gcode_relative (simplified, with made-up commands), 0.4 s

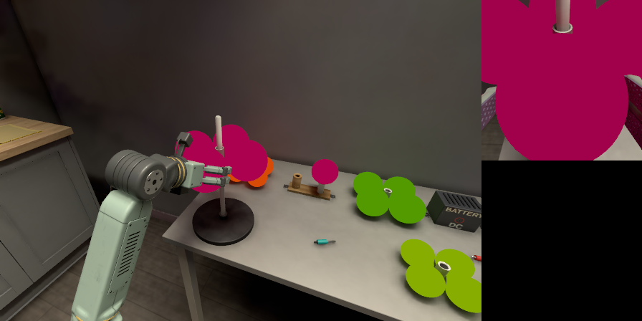R 675 298 265, 87 1 -49, 0 -100 -1, 118. Base. Head 21 30. Camera 241 32 584, 81 31 -50, 36 -93 0

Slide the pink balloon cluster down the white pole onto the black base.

G91 G1 X0.0 Y0.6 Z-61.5 A-0.1 B0.2 C-0.1 S108.1
